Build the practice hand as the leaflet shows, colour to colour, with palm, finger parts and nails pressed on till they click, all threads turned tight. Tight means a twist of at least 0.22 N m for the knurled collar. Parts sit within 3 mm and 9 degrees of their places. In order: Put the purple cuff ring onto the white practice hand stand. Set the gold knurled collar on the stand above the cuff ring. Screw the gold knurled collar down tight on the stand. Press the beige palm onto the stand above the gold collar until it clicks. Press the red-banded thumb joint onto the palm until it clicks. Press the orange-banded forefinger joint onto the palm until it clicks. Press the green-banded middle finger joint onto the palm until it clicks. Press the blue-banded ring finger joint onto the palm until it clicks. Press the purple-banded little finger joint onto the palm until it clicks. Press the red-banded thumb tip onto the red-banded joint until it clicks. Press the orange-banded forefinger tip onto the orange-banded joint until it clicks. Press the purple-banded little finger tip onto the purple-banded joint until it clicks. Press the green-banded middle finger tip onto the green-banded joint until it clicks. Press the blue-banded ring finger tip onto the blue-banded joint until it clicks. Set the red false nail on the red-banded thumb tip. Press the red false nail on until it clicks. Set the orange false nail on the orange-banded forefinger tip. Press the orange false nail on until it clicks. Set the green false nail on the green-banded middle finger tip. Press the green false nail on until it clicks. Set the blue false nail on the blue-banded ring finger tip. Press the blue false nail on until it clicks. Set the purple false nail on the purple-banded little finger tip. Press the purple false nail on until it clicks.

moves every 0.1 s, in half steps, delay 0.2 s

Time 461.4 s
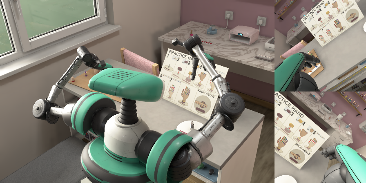C532 R565677570501600499568500574096t515488623i521606624m504606625r487607622l472604602e575666480 L450692583500600499433500426096t515512623i521394624m504394625r487393622l472396602e379704544

hold
B501503499
B502510498
B504520495
B506531493
R493500508 B508541490
B509548489
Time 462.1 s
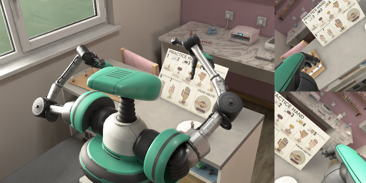C532 R563677574500600500569500573096t515488623i521606624m504606625r487607622l472604602e571666485 L448692588500600500432500427096t515512623i521394624m504394625r487393622l472396602e376704551

B511554487
B512558486
B512561485
B512561485
B512560486
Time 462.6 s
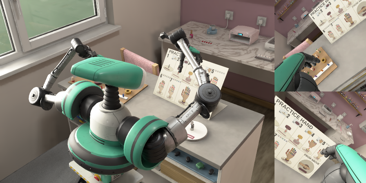C532 R550677594500600499572500569096t515488623i521606624m504606625r487607622l472604602e555666503 L436692614500600499429500430096t515512623i521394624m504394625r487393622l472396602e363704579

B511556487
B510551488
B509544489
B507536491
B505526494
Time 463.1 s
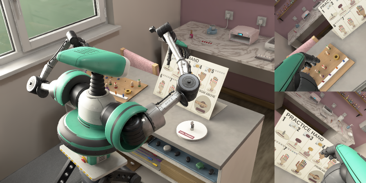C532 R539677614501600499575500566096t515488623i521606624m504606625r487607622l472604602e541666522 L426693639500600499425500433096t515512623i521394624m504394625r487393622l472396602e352704607

B503515497
hold
hold
L503496493
hold
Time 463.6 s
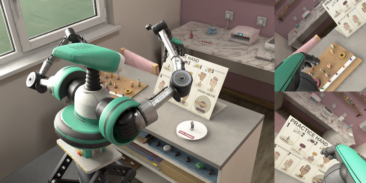C532 R537677619500600499576500565096t515488623i521606624m504606625r487607622l472604602e537666528 L424692645500600499425500434096t515512623i521394624m504394625r487393622l472396602e350704614

hold
hold
hold
hold
hold
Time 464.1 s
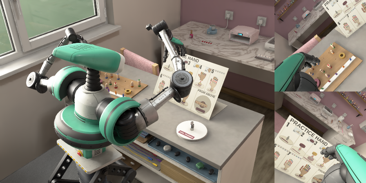C532 R537677619500600499576500565096t515488623i521606624m504606625r487607622l472604602e537666528 L424692645500600499425500434096t515512623i521394624m504394625r487393622l472396602e350704614

hold
hold
E493499
E482499
E476498
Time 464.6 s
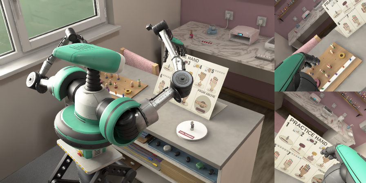C532 R537677618500600499576500565096t515488623i521606624m504606625r487607622l472604602e537666528 L424692645500600499425500434096t515512623i521394624m504394625r487393622l472396602e350704614

hold
hold
hold
hold
hold
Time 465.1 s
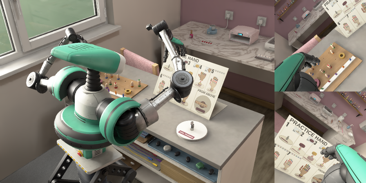C532 R537677618500600499576500565096t515488623i521606624m504606625r487607622l472604602e537666528 L424692645500600499425500434096t515512623i521394624m504394625r487393622l472396602e350704614

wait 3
Lr500504501
Li501500500m501500500r500524499l501512505
Li502500500m502500500r501558481l505543504
Li502500500r502559455l507562480
Lr503536451l505548456
Ll503520459
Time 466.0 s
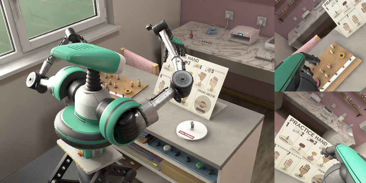C532 R537677618500600499576500565096t515488623i521606624m504606625r487607622l472604602e537666528 L424692645500600499425500434096t515512623i523395624m506394625r489451601l476442604e350704614

hold
Lr500500497l500499492
R503500493 L500502503500498500500t500496501i500507501m500504500r500499496
R510504473500502500500 L499510513500492500500t500491501i500512501m500509500r500499496
R521508448500504500500 L497524527500484500500t500489501i501513501m500512500
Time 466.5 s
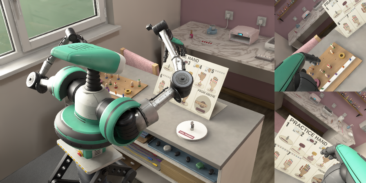C532 R537677618500600499576500565096t515488623i521606624m504606625r487607622l472604602e537666527 L424693645500600499425500434096t515511623i523397625m506395625r490460569l479461561e350704614

R534514421500506500500 L496538545500474500500t500492500i501505500m500511500
R543518405500506500500 L495550558500468500500t500495500i500503500m500505500
R545518398500508500500 L494554563501466502500t500497500
R546518396498508501500e534512399 L494556566503464500500t500484500i499508500m500507499r500500498l501500498
R544518394498508501500e526510392 L492556565503462500500t500497500i500501500m500501500r499500500l501500499
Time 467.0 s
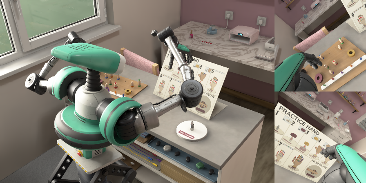C532 R546681598501600500579499561096t515488623i521606624m504606625r487607622l472604602e547671509 L424703657500600498442499419076t515499624i524409626m506408625r490460566l478461560e348705611

R544518394498508501500e517512394 L494556563502462499500t500502500m501500500r500500501
R544520394498508501500e510520397 L494558563502464499500t500506500r500500501l500500501
R546522396498508501500 L494562566503464500500
R544526397498508501500 L493566569503462500500
R544524397498508501500 L494568571503462500500
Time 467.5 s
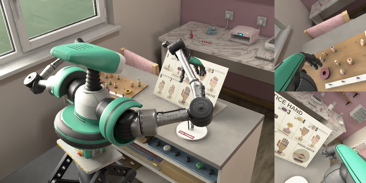C532 R557686571500600500583500555096t515488623i521606624m504606625r487607622l472604602e551676482 L422718674501600499471499404071t515496625i524410626m507410625r490460566l479461560e348703612

R544526397500508500500 L494570571501462502500
R544528397500508500500 L493570569503464500500
R545530398497508500500 L492570567503464500500
R544530400497506500500 L493568562503466500500
R544532400498506501500 L495560548503472500500
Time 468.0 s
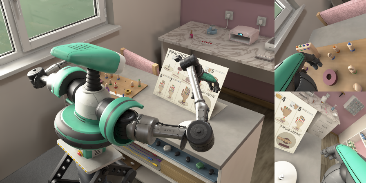C532 R568694544500600500587500549096t515488623i521606624m504606625r487607622l472604602e544681454 L420736692500600499504499400072t515496625i524410626m507410625r490460566l479461560e352698619

R542534398500508500500 L496550532503482500500
R542536398500508500500 L498538514
R542536398500508500500 L500526503
R542538401500508500500 L500514500
R543538402500508500500 L500504500500498500500
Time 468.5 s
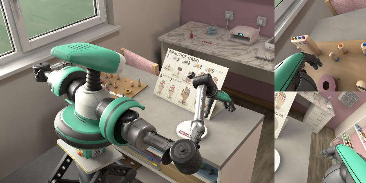C532 R579703518500600500590500544096t515488623i521606624m504606625r487607622l472604602e526682432 L420748699500600500518500402072t515496625i524410626m507410625r490460566l479461560e356694624

R543538402500508500500e439502460 L500500500
R542538401500508500500e445504468
R541538404500506500500e449498473
R537534412500506500500e459494480
R529528430499506498500
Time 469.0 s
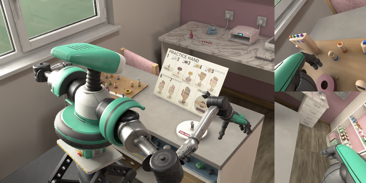C532 R590713492500600500593500538096t515488623i521606624m504606625r487607622l472604602e510681422 L420749699500600500519500402072t515496625i524410626m507410625r490460566l479461560e356694624

R521518453
R511510477
hold
hold
hold
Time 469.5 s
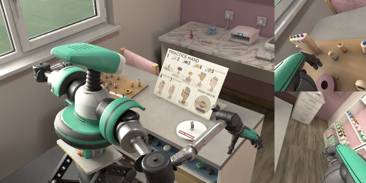C532 R594718481500600500593500536096t515488623i521606624m504606625r487607622l472604602e506680420 L420749699500600500519500402072t515496625i524410626m507410625r490460566l479461560e356694624

hold
L495508494
L491518487
L492526489
L496526495
L499516498
hold
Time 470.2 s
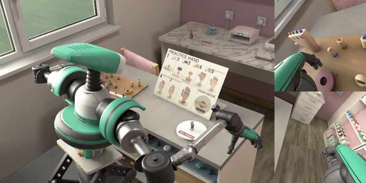C532 R594717481500600500593500536096t515488623i521606624m504606625r487607622l472604602e506680420 L419753697500600500519500402072t515496625i524410626m507410625r490460566l479461560e355696623

Lm499500500
hold
Lt500497500i500502500m499503500
Lt500495500i500504500m500505500
Li500504500
Lt500495500i500505500m500505500
Lt500495500i500505500m500505500
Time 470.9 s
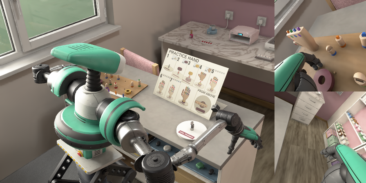C532 R594718481500600500593500536096t515488623i521606624m504606625r487607622l472604602e506680420 L419753697500600500519500402068t515495624i524413625m506413625r490460566l479461560e355696623

Lt500495500i500505500m500505500
L498508501t500494500i500505500m500505500
Li500505500m500505500
Li500505500m500505500
Lt501494500i500505500m500505500
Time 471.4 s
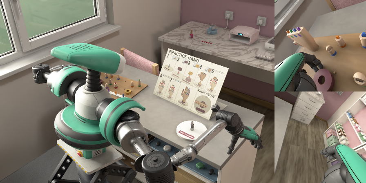C532 R594718481500600500593500536096t515488623i521606624m504606625r487607622l472604602e506680420 L419753697500600500519500402060t514494624i524417625m506421625r490460566l479461560e355696623

Li500505500m500504500
Lt501494500i500505500m500504500
Lt500493500i500505500m500504500
Lt500498500i500505500m500499500
Li500505500m500499500
Li500505500
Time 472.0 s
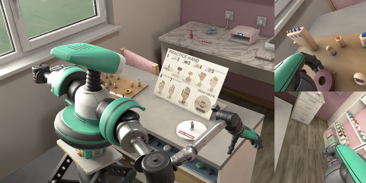C532 R594718481500600500593500536096t515488623i521606624m504606625r487607622l472604602e506680420 L419753697500600500519500402054t515492624i524421626m506425625r490460566l479461560e355696623

Li500506500
hold
L499508498i500506499
Li499507499
hold
Lt501490500i499503499m500504499r500500499l500500499
Lt502481499i499507499m500507498r500500497l501500497
Lt502474497i499510498m500510497
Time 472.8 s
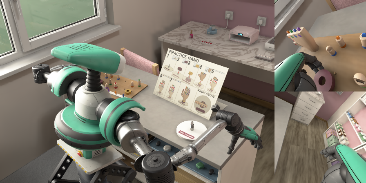C532 R594718481500600500593500536096t515488623i521606624m504606625r487607622l472604602e506680420 L419753697500600500519500402051t514492624i524426625m506426625r490460566l479461560e355696623

Lr500500497l501499497
Lt502475497i499512498m500510498r500500497l501500497
L498506501r500500497l500500498
L498494501r500500497l500500498
L498482501
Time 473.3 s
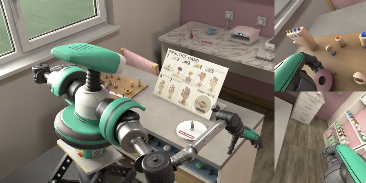C532 R594718481500600500593500536096t515488623i521606624m504606625r487607622l472604602e506680420 L419753697500600500519500402048t515490624i524427625m506427625r490460561l479461555e355696623

L500474503m500510497r500499497l500499498
L500480500
L500500500
L500518500r500499498l500499499
L500524500
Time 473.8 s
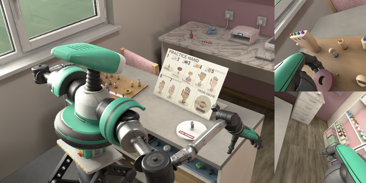C532 R594717481500600500593500536096t515488623i521606624m504606625r487607622l472604602e506680420 L419750697500600500519500402048t515489624i524426625m506427625r490459558l479460552e355696622

L500520500
L500512500r499498499l500499499
hold
hold
hold
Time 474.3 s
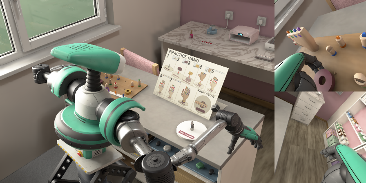C532 R594718481500600500593500536096t515488623i521606624m504606625r487607622l472604602e506680420 L419753697500600500519500402048t514489624i524426625m506427625r490457556l478458551e355696623

Lt501488499i499506499m500505498
Lt500499500i500499500m500500501
Lt500501500m500499500
Lt500502500i500498500m500499500
Lt500502500i500498500m500497500
Lt500503500i500497500m500497500
Lt501508500i500488500m500487500r500502504l501502503
Lt501513500i499482500m500481500r500501504l500501503
Lt502514500i499482499m500481499r500502507l501502505
Lt501509499i499488498m500486499r500500504l500501503
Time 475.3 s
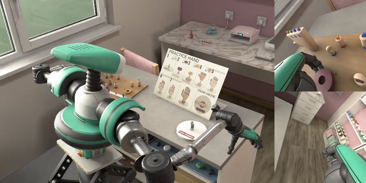C532 R594718481500600500593500536096t515488623i521606624m504606625r487607622l472604602e506680420 L419753697500600500519500402061t514494624i524417626m506418625r490458558l478459552e355696623

L497492500t501501500i500499500m500495500r500501506l501501505
L499470498t500495500i500505501m500503501
L500452500500494500500t500493500i500506501m500506501
L500454500500482500500m500505500
L500468500500472500500t500493501i500504500m500504500r500500499
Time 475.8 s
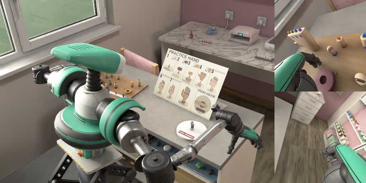C532 R594717482500600500593500536096t515488623i521606624m504606625r487607622l472604602e506680420 L419750697500600500519500402080t515501624i523407625m506406625r490460566l479461559e355696622

R500500500 L500484500500466500500t500484500i500508500m500508499r500500497l500500498
L500508500500470500500t499500500i501500500m500500501r501500500l500500501
L500538500500482500500i500497500m500498500r500500501l500500501
L500552500i500496500
L498546501t500503500m500499500
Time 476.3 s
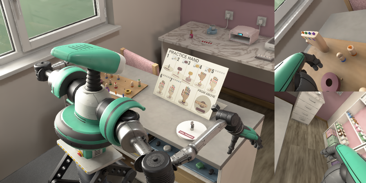C532 R594717481500600500593500536096t515488623i521606624m504606625r487607622l472604602e506680420 L419746697500600500542500409064t515491625i524412625m506412625r490460565l479461559e359692627

L500528500
hold
L499506498500500500500t501500500
hold
hold
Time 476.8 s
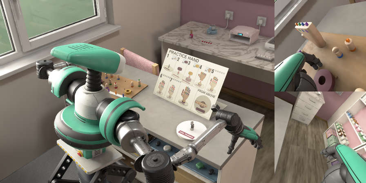C532 R594718481500600500593500536096t515488623i521606624m504606625r487607622l472604602e506680420 L419753697501600500543500410072t514496624i524410625m506409625r490460566l478461560e359692627

hold
Lt502500500
Le500510497
L497506500e500518497
Le499524496
Le497530492
L497504500e500534493
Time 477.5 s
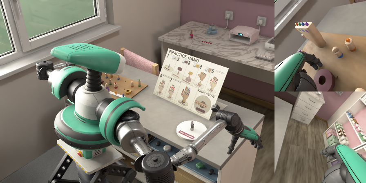C532 R594718481500600500593500536096t515488623i521606624m504606625r487607622l472604602e506680420 L419753697501600500543500410072t515497624i524410625m507410625r490460566l478461560e359694627

L497504500501498502500m499500500e500542490
Le505550489
Le508558487
Le511562485
Lt500496500i500502500m501502500e516564484
